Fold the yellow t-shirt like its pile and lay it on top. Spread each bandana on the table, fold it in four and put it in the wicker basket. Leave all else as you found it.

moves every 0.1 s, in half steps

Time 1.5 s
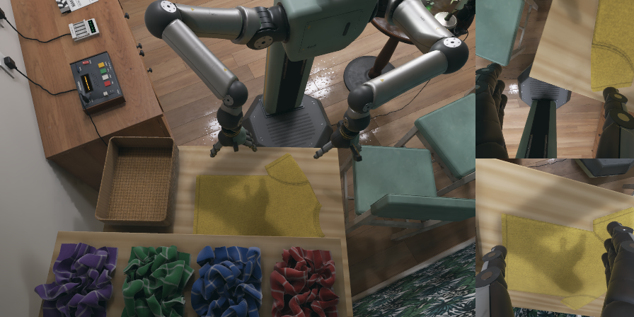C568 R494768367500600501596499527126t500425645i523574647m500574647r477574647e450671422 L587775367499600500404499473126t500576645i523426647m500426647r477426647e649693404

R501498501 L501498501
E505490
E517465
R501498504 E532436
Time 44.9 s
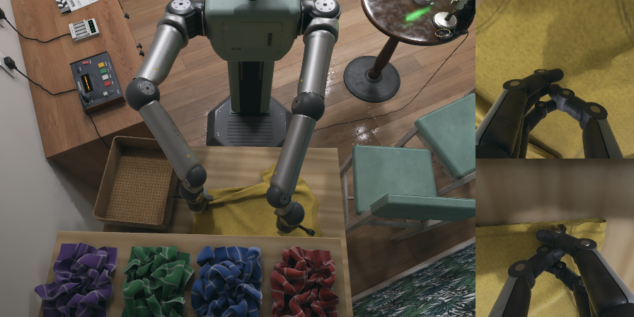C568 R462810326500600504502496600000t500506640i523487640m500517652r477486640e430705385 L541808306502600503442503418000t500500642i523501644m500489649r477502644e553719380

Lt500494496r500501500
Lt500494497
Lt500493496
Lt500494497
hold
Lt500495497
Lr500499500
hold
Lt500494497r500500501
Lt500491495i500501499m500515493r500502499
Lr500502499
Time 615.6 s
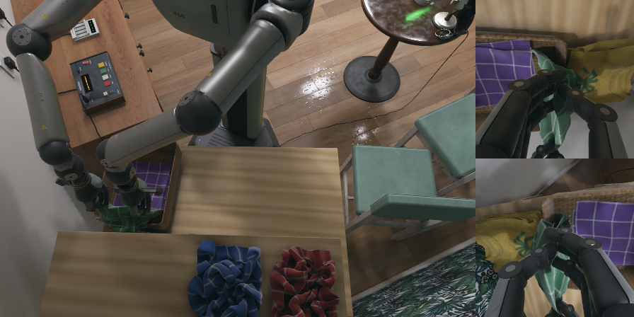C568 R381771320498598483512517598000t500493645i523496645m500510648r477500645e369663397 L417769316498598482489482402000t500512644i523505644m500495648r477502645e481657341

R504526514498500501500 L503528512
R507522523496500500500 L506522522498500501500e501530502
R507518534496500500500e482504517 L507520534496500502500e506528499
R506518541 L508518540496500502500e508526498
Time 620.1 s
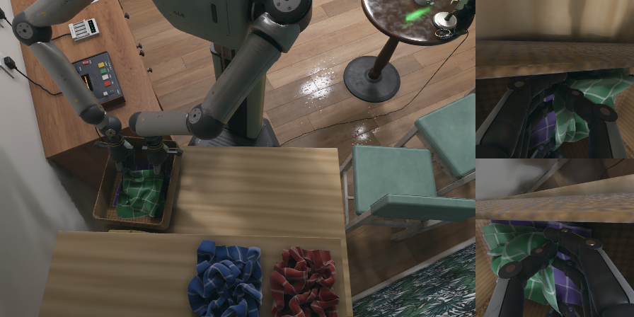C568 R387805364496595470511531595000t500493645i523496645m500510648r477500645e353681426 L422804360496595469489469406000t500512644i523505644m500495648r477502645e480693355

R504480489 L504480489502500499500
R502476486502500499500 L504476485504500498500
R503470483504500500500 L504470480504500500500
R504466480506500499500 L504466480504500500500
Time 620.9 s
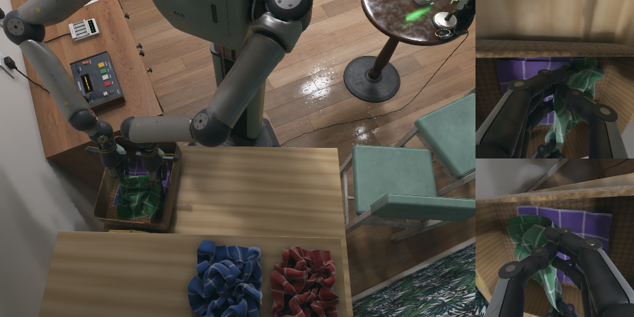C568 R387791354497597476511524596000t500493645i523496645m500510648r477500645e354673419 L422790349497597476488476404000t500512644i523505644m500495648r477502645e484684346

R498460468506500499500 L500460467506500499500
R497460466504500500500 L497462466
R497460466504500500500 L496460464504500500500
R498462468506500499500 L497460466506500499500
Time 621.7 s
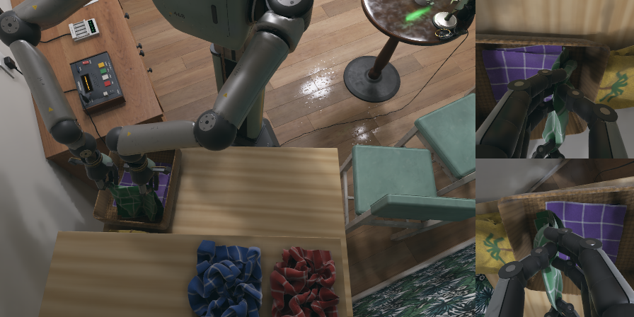C568 R385774339498599484511516598000t500493645i523496645m500510648r477500645e359664409 L420773334498599484488484402000t500512644i523505644m500495648r477502645e488673339

R499458470504500500500 L499458470
R500458471504500500500 L500458471504500498500
R499460474504500500500 L501462473504498500500
R500464476504500500500 L500464476504498500500
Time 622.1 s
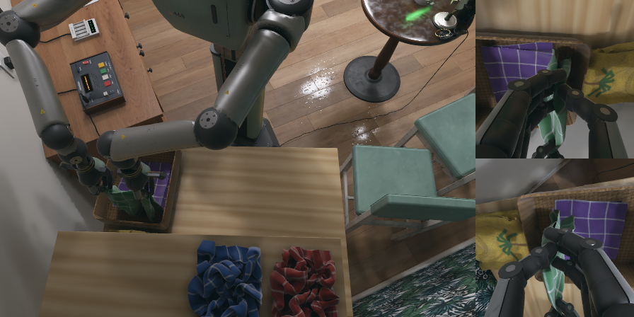C568 R384766332499599488512513599000t500493645i523496645m500510648r477500645e362659404 L419764328498599487489487401000t500512644i523505644m500495648r477502645e489668337

R500470482 L500470482
R499474485503500501500 L502474486502500499500
R502480490 L501480488
R501484493 L501486493502500499500
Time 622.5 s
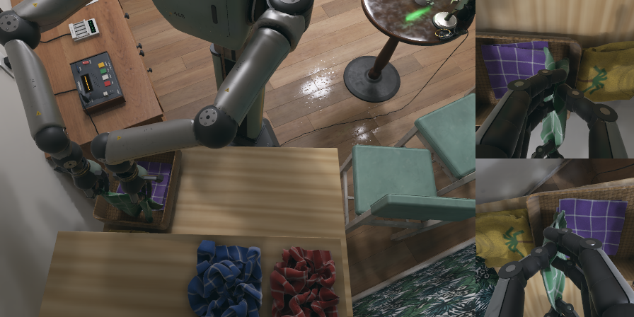C568 R384761329498599489511511599000t500493645i523496645m500510648r477500645e364657401 L419760325499599489488489401000t500512644i523505644m500495648r477502645e489665336

L503492496
hold
R503498501
hold
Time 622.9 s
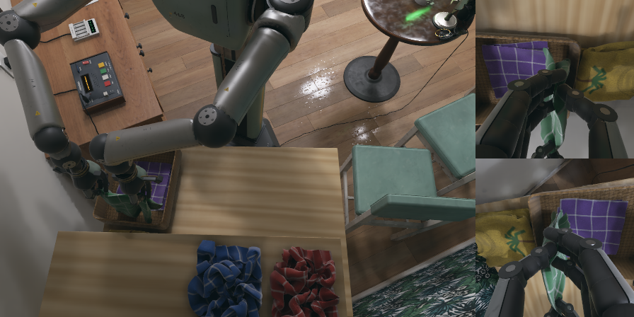C568 R383761329498599489511511599000t500493645i523496645m500510648r477500645e365656401 L419759324499599489488489401000t500512644i523505644m500495648r477502645e488664336

hold
hold
hold
hold
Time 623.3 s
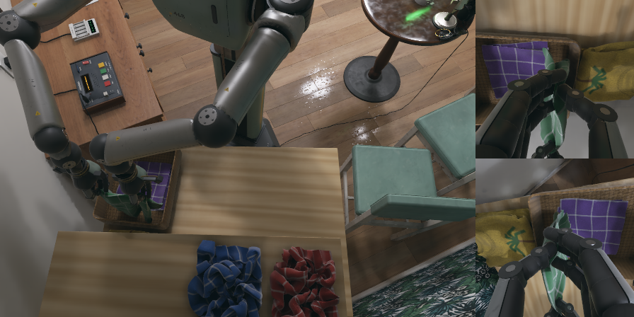C568 R383761328498599489511511599000t500493645i523496645m500510648r477500645e365656401 L419759324499599489488489401000t500512644i523505644m500495648r477502645e488664336

hold
hold
hold
hold
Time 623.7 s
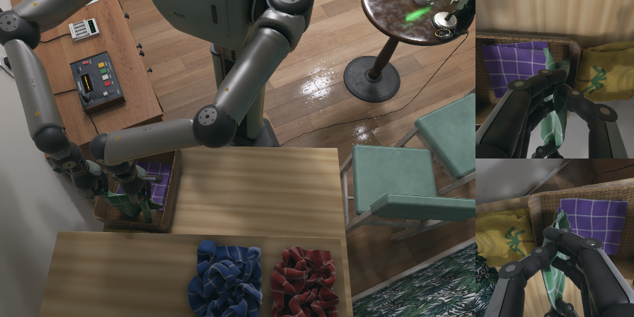C568 R383761328498599489511511599000t500493645i523496645m500510648r477500645e365656401 L419759324499599489488489401000t500512644i523505644m500495648r477502645e488664336

hold
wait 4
R502502499 L502502499
R501506497 L501508497
R501512497 L503512496
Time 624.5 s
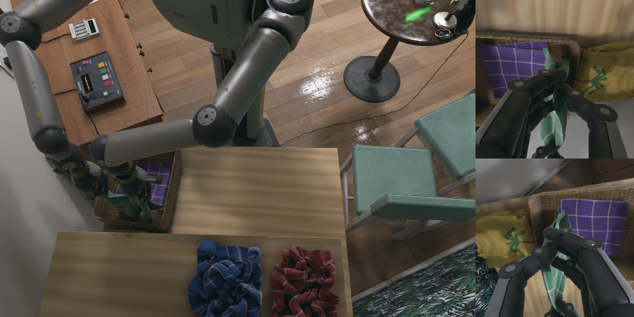C568 R383762328498599489512511599000t500493645i523496645m500510648r477500645e365657400 L419761323499599490488489401000t500512644i523505644m500495648r477502645e488665337

R500514496 L502514495
R500518496 L500518496
R500520496 L500520496
R501522497 L501522497
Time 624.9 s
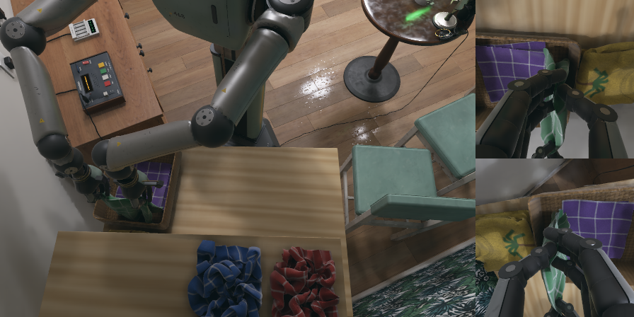C568 R383767327498599489512511599000t500493645i523496645m500510648r477500645e367660399 L418765322499599490488490401000t500512644i523505644m500495648r477502645e487667338

R501522497 L502522499499500503500
R502524499 L503524501
R502524504 L503524501
R502520510497500499500 L504520509496500502500
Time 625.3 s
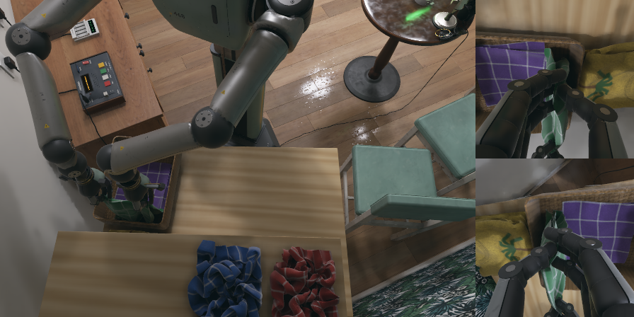C568 R383772326498599489511511599000t500493645i523496645m500510648r477500645e368663398 L418771322498599489489489401000t500512644i523505644m500495648r477502645e486670339

R504518518494500501500 L505518520494500501500
R506516531494500501500 L506516531494500501500
R508514536494500501500 L506514537494500501500
R507514539494500501500 L509514538494500501500
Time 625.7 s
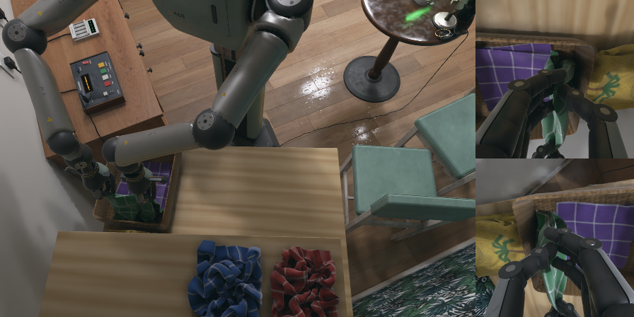C568 R384776333498599485511516598000t500494645i523496645m500510648r477500645e363665403 L419775328498599484489484402000t500512644i523505644m500495648r477502645e487673339

R506516537494500501500e482504522 L508516536496500500500
R505518535496500500500 L506516532496500500500
R506518531 L506516531496500502500
R506518531497500499500 L506518532496502502500
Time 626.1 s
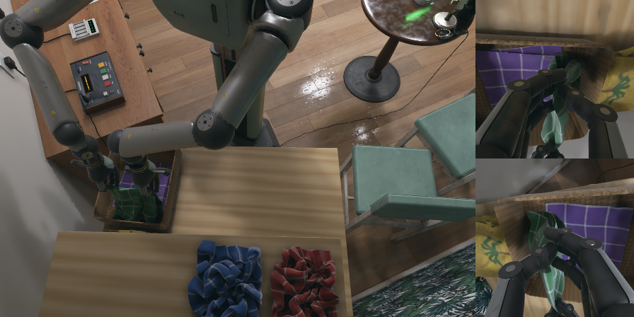C568 R384781340498598482511518598000t500494645i523496645m500510648r477500645e359666409 L420779335498598481489481402000t500512644i523505644m500495648r477502645e487676340

R506516531496500500500 L506518531
R506518531 L506518531498500501500
R507518530496500502500 L507518530496500500500
R507518530 L507518530496500500500
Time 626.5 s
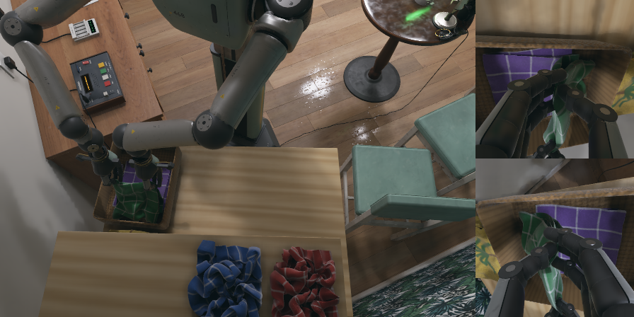C568 R385785346497598479511521597000t500494645i523496645m500510648r477500645e356669413 L420783342498598479488478403000t500512644i523505644m500495648r477502645e486679342

R507518528497500499500 L505518529e489506510
R505518529496500500500 L505518529498500501500e490510511
R505520529 L507518528496500502500e493518512
R506520526498500501500 L507520528496500502500e493516512
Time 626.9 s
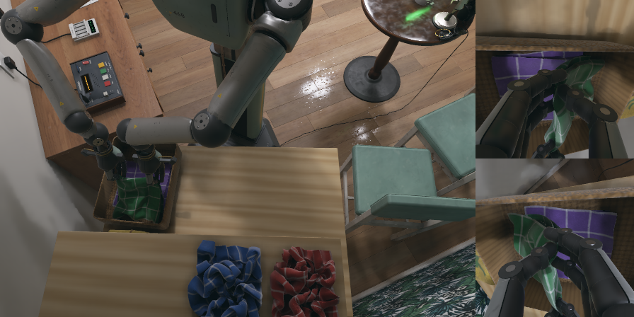C568 R386789352497597477511523597000t500494645i523496645m500510648r477500645e354671418 L421788348497597477488476404000t500512644i523505644m500495648r477502645e485682344

R506522526498500501500 L507522528
R507522525496500500500 L505520524498500501500
R506522526 L505522524496500502500
R503522525 L505524524
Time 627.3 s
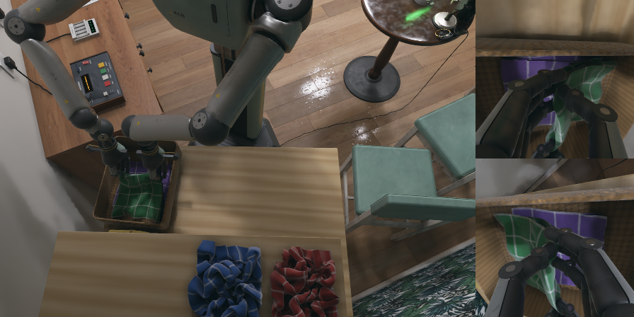C568 R386795358497597475511525596000t500494645i523496645m500510648r477500645e353674421 L422793353496597475488474404000t500512644i523505644m500495648r477502645e483685347

R504524522498500501500 L505524524497500499500
R507524523 L507524523
R507522523497500499500 L506522522498500501500
R504520522496500500500 L505520524
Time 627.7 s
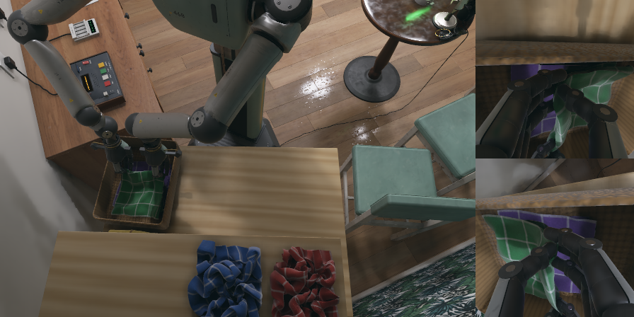C568 R387800362497596473511527596000t500494645i523496645m500510648r477500645e353678424 L422799358497596473488473404000t500512644i523505644m500495648r477502645e482689350

R504518522 L505518524498500501500
R505516520498500501500 L505516520496500502500
R503512516 L505514515
R503510516498500501500 L504510514498500501500
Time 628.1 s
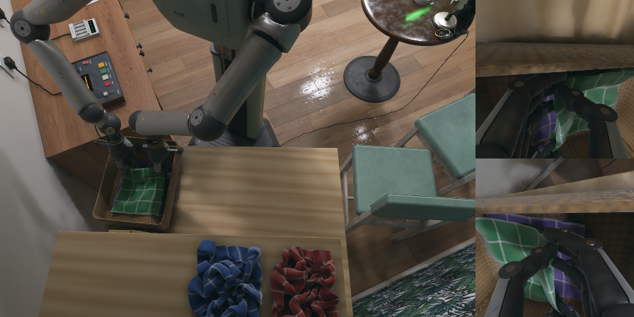C568 R387804366497596472511528595000t500494645i523496645m500510648r477500645e352680427 L423802362496596472489472405000t500512644i523505644m500495648r477502645e481693353

R503508512 L504506514
R502506510498500501500 L503506512
R503504507 L504504509
hold
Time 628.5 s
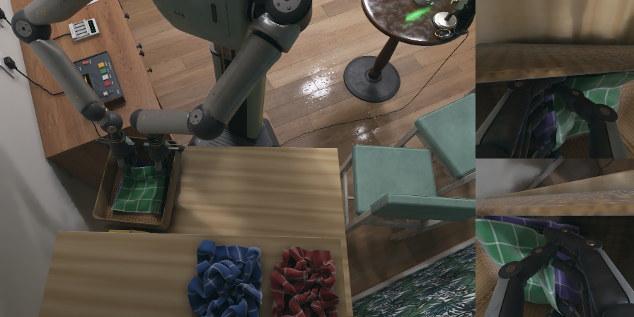C568 R388806368496596471511529595000t500494645i523496645m500510648r477500645e352681428 L423804364496596471489471405000t500512644i523505644m500495648r477502645e481694355

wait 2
R501498502
Rt500509496i500502500m500492497r500501500 L501498502t500493497i500498500m500508496r500501500
R502498504502500499500t500498499i500512502m500501499r500510502 Lt500501499i500488502m500498498r500490502
R504496503504500500500t500484500i500519502m500512499r500518502 L502498504504500498500t500512500i500480502m500486498r500480502
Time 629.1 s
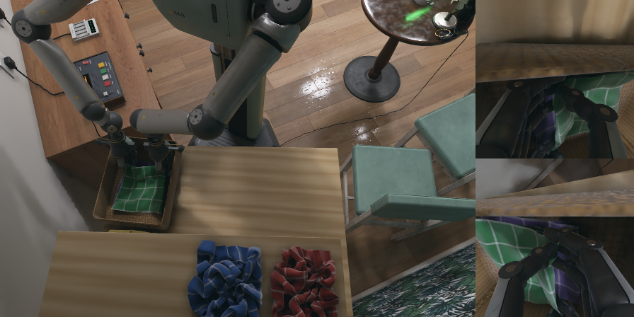C568 R388806368497596471511529595000t500494645i523496644m500510648r477501645e352681428 L423804364496596471489471405000t500512644i523505644m500495648r477502645e481694355

R504494503506500499500t500477501i500523502m500516499r500523502 L504496505506500499500t500518501i500469502m500480498r500475501
R502494504506500499500t500478501i500524501m500516500 L504494505507500501500t500518501m500479499
R502494504507500501500t500486500m500510500r500514500 L502494504508500498500t500511501m500486500r500485500
R503494505509500500500 L503494505508500498500
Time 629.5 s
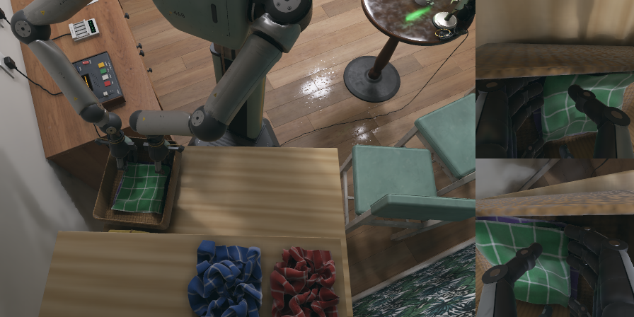C568 R388805369497597476511524596036t500473645i523524647m500526647r477524647e352680426 L423803365497597477488477403036t500528645i523474646m500474646r477477646e481693354

R503492505508500498500 L503492505506500499500
R503490505506500499500t500499500 L503492505506500499500
R505488506504500500500 L503490505506500499500
R504486505504500500500e501488488 L504486505504500500500
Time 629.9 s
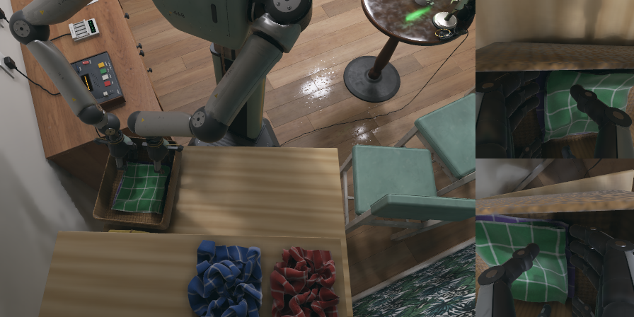C568 R388803371498598481512519598040t500470645i523528647m500528647r477528646e352679425 L423802366498598482488481402040t500530645i523472646m500472646r477472646e482693352

R502480504504500500500 L504478503503500501500
R502472504 L504472503503500501500
R502466504502500499500 L504466503
R504460503 L502462504
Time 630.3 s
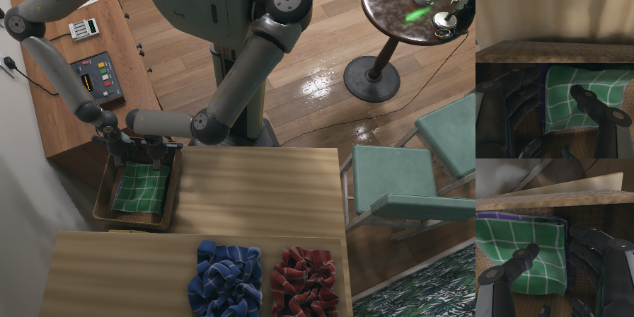C568 R388798371498599483512517598040t500470645i523528647m500528647r477528646e351675425 L424796367497599483488483402040t500530645i523472646m500472646r477472646e483690350

R504456503498500501500 L501458502497500499500
R502454499492500502500 L504454498493500499500
R503450496489500501500 L502448495489500501500e486466493
R501444493487500501500 L500444491487500501500e479448492
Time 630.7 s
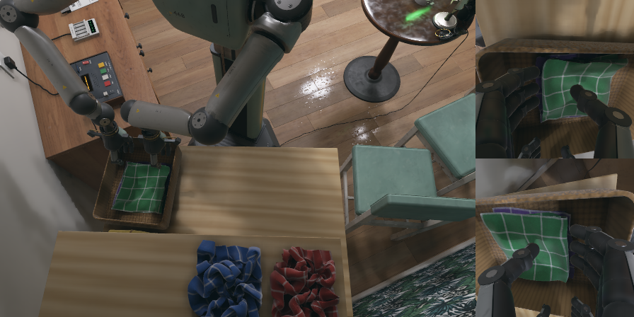C568 R388788371498598479511521597040t500470645i523528647m500528647r477528646e348670429 L423786366497598479488479403040t500530645i523472646m500472646r477472646e482685347

R501440488487500501500 L499440489487500501500e474432492
R503442488489500501500 L501442488487500501500e471430498
R502450490492500502500 L501452488489500501500e474436501
R501466493495500503500 L502466490e483452501
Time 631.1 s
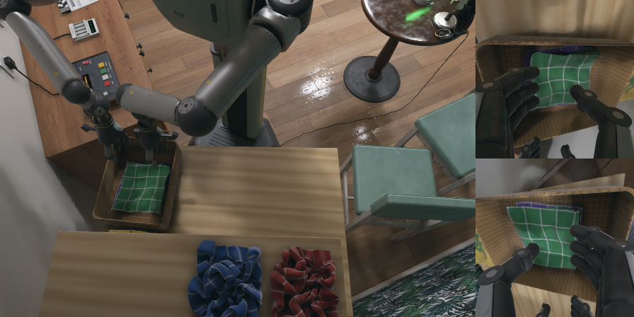C568 R388777368497596471511529595040t500470645i523528647m500528647r477528646e345664434 L423775364496596471488471405040t500530645i523472646m500472646r477472646e476670347

R503484496496500502500 L503482496e492478502
R504494498
L503498501498500501500
hold
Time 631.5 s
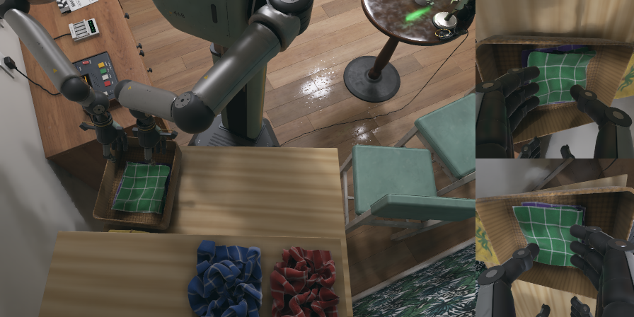C568 R388774367496595469511531594040t500470645i523528647m500528647r477528646e345664435 L423772363496595470488469406040t500530645i523472646m500472646r477472646e476667347

hold
B499501502
B496505512
B490511527
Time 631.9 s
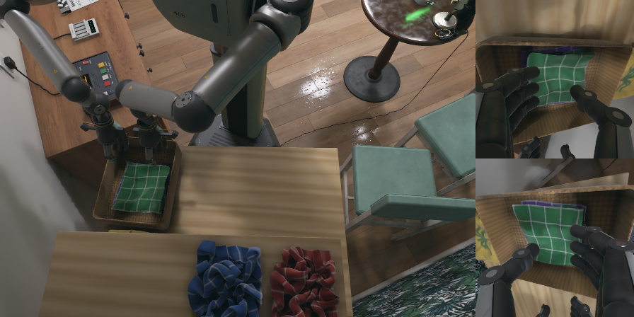C568 R389774366497595469510531595040t500470645i523528647m500528647r477528646e346664433 L425772362497595469490469406040t500530645i523472646m500472646r477472646e478667347

B484518542
B479523555
B476527564
L507498502 B474528568
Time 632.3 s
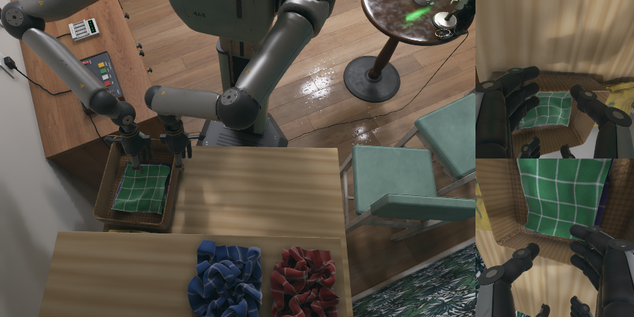C568 R417774355501595469495531595040t500470645i523528647m500528647r477528646e363664414 L453772357501595469505469405040t500530645i523472646m500472646r477472646e507667350

B473528568
B475526565
B479523557
B483518545
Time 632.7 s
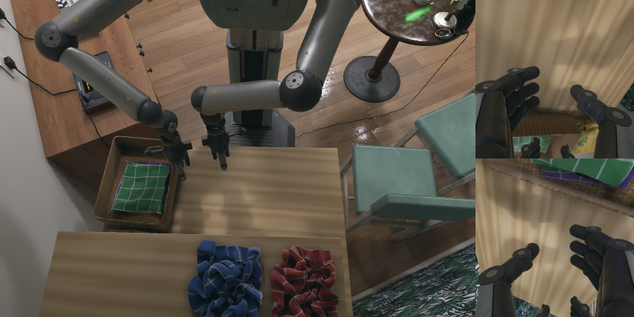C568 R452773349507595470476531592040t500470645i523528647m500528647r477528646e388664396 L487772358507595470523469408040t500530645i523472646m500472646r477472646e541667362

B488512531
B495506515
hold
hold
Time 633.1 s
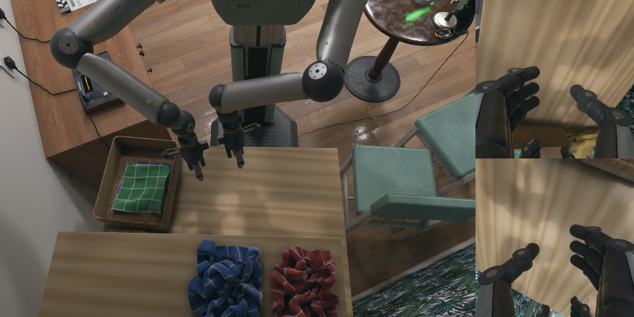C568 R463773348509595470471531590040t500470645i523528647m500528647r477528646e396664392 L497772359509595470529469409040t500530645i523472646m500472646r477472646e551667366

hold
hold
hold
hold
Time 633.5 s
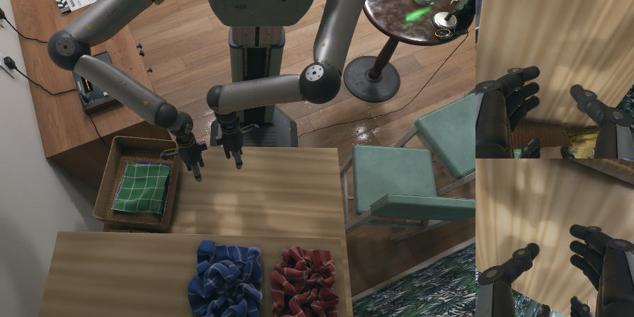C568 R462774348509595470471531591040t500470645i523528647m500528647r477528646e395664392 L496772359509595470529469409040t500530645i523472646m500472646r477472646e551667366

hold
hold
hold
R502490496496500500500i500501500m500501500 L506492494496504500500t500501500i500499500r500499500
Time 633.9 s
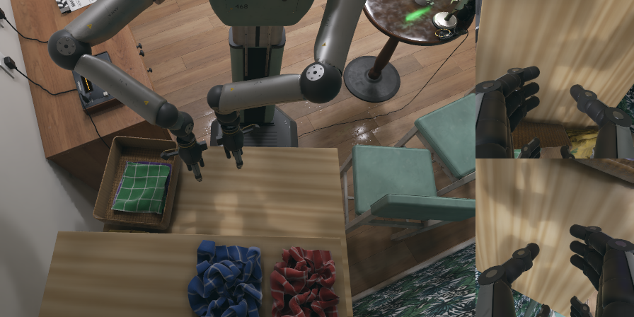C568 R462774348509595470471531590040t500470645i523528647m500528647r477528646e395664392 L496772359509595470529469409040t500530645i523472646m500472646r477472646e551667366

R506480488494502498500t500496500i500504500m500504500r500504500 L510482486494506500500t500505500i500495500m500496500r500495500
R510470478490504496500t500493500i500508500m500508500r500507500 L516474474490510498500t500508500i500492500m500492500r500492500
R510464470486504496500t500492500r500507500 L518468464486514498500
R510456464482506496500 L519460454482518498500
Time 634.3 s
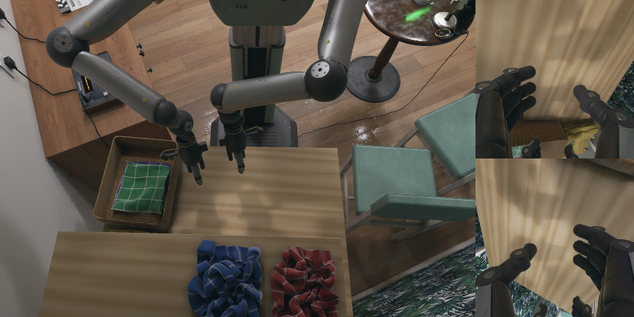C568 R463768343511592463474538589050t500466645i523534647m500534647r477533646e394662393 L499767353507592462521462410051t500535645i523466646m500466646r477466646e554663365

R511450458480506496500t500497500 L523454450480520498500
R513448454478506494500 L523450446480520498500
R513448454478506494500 L521450444480520498500
R515446454478508494500 L519450442478522498500
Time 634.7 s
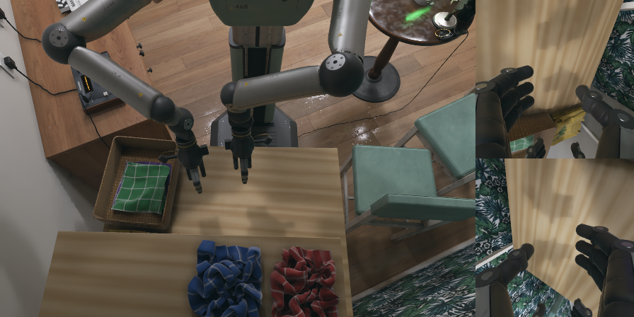C568 R466757332512585449480553582055t500463645i523536647m500536647r477535646e393660394 L503757340502585448507448415056t500537645i523464646m500464646r477465646e560654362

R515446454478508494500e504490496 L519450444478522498500
R515446454478506494500e506488496 L519450444478520498500
R515448454478506494500 L517448442478518498500
R517450454480510492500 L513448442480510504500e532464500
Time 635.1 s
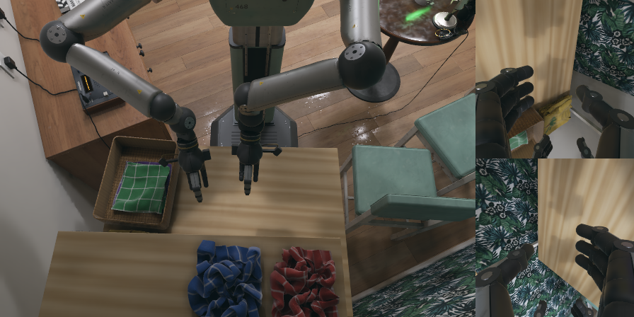C568 R469746321512575435486566574055t500463645i523536647m500536647r477535646e393658394 L506745326494575435493434425056t500537645i523464646m500464646r477464646e568645362

R517450454480512490500 L513450442480502510500
R519448454480512490500 L513448440480498512500
R519450454482512490500 L511448442480496512500
R521448454482512490500 L511446440480496512500
